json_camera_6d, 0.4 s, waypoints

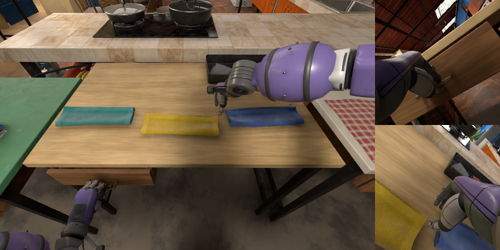R 123 -68 634, 0 66 75, -4 -75 66, 32, tips 15 23 125, 21 71 125, 4 70 125, -12 71 122. L -303 229 597, 0 -8 100, 0 100 8, 0, tips 16 -44 123, 22 -53 125, 4 -51 125, -12 -55 122. Base. Head 0 49. Camera 1306, 0 -66 -75
{"right": {"position": [0.123, -0.068, 0.634], "rotation": [-0.999, 0.031, -0.030, -0.043, -0.748, 0.662], "gripper": 0.032, "thumb": [0.015, 0.023, 0.125], "index": [0.021, 0.071, 0.125], "middle": [0.004, 0.070, 0.125], "ring": [-0.012, 0.071, 0.122]}, "left": {"position": [-0.303, 0.229, 0.597], "rotation": [1.000, -0.001, 0.003, 0.001, 0.997, 0.078], "gripper": 0.000, "thumb": [0.016, -0.044, 0.123], "index": [0.022, -0.053, 0.125], "middle": [0.004, -0.051, 0.125], "ring": [-0.012, -0.055, 0.122]}, "base": [0.000, 0.000, 0.000], "head": [0.001, 0.850]}

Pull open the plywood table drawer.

{"right": {"position": [0.123, -0.067, 0.633], "rotation": [-0.999, 0.030, -0.031, -0.043, -0.749, 0.661], "gripper": 0.033, "thumb": [0.015, 0.023, 0.124], "index": [0.021, 0.071, 0.125], "middle": [0.004, 0.070, 0.125], "ring": [-0.012, 0.071, 0.122]}, "left": {"position": [-0.302, 0.245, 0.579], "rotation": [1.000, -0.003, 0.008, 0.003, 0.998, 0.067], "gripper": 0.000, "thumb": [0.021, -0.080, 0.101], "index": [0.019, -0.032, 0.114], "middle": [0.005, -0.042, 0.119], "ring": [-0.011, -0.048, 0.119]}, "base": [0.000, 0.000, 0.000], "head": [0.002, 0.849]}
